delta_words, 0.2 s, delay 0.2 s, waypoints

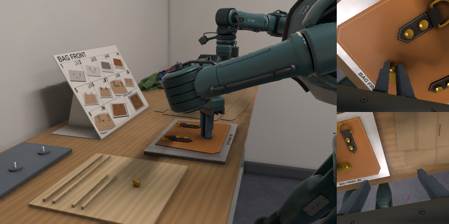R 195 204 1104, 0 100 0, 30 0 95, 92. L 114 336 908, 0 100 0, -45 0 89, 13. Base. Camera 371, 0 28 96, 100 1 0

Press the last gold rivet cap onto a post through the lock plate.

R left 1 L right 0 open 6 B500500500
